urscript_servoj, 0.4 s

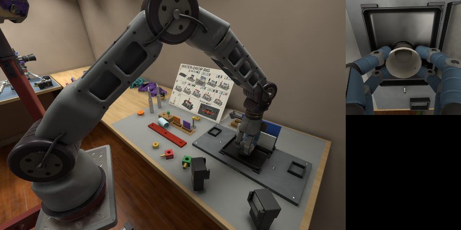R joints 4 46 87 0 46 -27, 935 -49 821, 1 0 -100, 93 38 1, 36, tips 19 -26 146, 18 26 146, -18 26 146, -18 -27 146. Torso joints 353. Base. Camera 489 -401 1291, 30 80 -52, 92 -38 -6
servoj([0.0777, 0.7984, 1.5244, 0.0024, 0.8111, -0.4643])
rq_move(182)
set_thumb([0.019, -0.026, 0.146])
set_index([0.018, 0.026, 0.146])
set_middle([-0.018, 0.026, 0.146])
set_ring([-0.018, -0.027, 0.146])
set_torso([0.353])
set_base([0.000, 0.000, 0.0000])

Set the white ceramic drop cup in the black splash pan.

servoj([0.0776, 0.7970, 1.5240, 0.0024, 0.8133, -0.4642])
rq_move(177)
set_thumb([0.019, -0.027, 0.146])
set_index([0.018, 0.028, 0.146])
set_middle([-0.018, 0.027, 0.146])
set_ring([-0.018, -0.028, 0.146])
set_base([0.000, 0.000, 0.0001])
